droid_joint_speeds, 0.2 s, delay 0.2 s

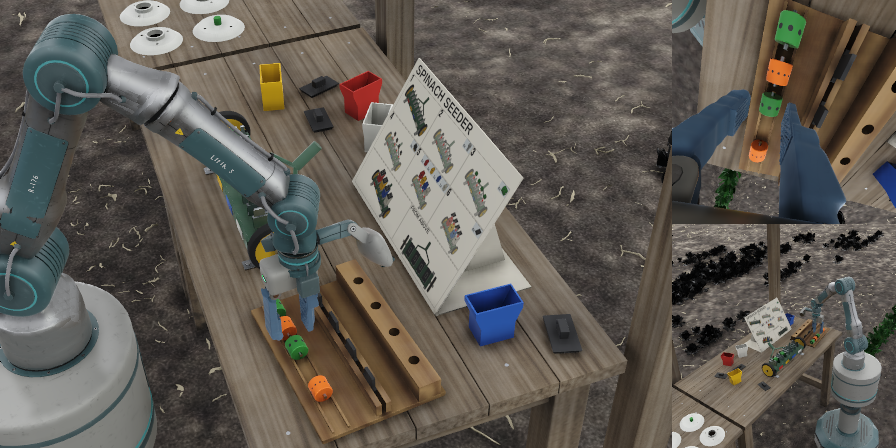R joints 45 19 118 1 43 62, 353 -316 74, 0 1 -100, 96 -30 -1, 42. Torso joints 115. Base. Camera -284 -1196 1196, 48 59 -64, 75 -66 -5

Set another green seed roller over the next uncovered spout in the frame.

[0.00, 0.00, 0.00, 0.00, 0.00, 0.00, 0.53, 0.000, 0.000, 0.000, 0.00]
